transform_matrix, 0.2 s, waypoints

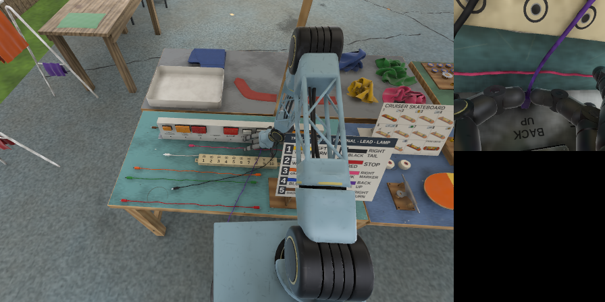R 725 -17 879, 35 20 -92, -6 98 19, 5, tips 0 -18 158, 30 95 177, 0 11 161, -30 94 176. Base. Head -2 57. Camera 9 201 1908, 55 -2 -83, -3 -100 0
matrix: -0.936 -0.056 0.349 0.725 0.014 0.981 0.195 -0.017 -0.353 0.188 -0.917 0.879; gripper: 0.005; thumb: 0.000 -0.018 0.158; index: 0.030 0.095 0.177; middle: 0.000 0.011 0.161; ring: -0.030 0.094 0.176
base: 0.000 0.000 0.000
head: -0.027 0.988

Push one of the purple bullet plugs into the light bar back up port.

matrix: -0.935 -0.061 0.350 0.732 0.011 0.980 0.198 -0.017 -0.355 0.189 -0.916 0.875; gripper: 0.000; thumb: 0.000 -0.007 0.152; index: 0.030 0.094 0.177; middle: 0.000 -0.006 0.151
head: -0.029 0.987
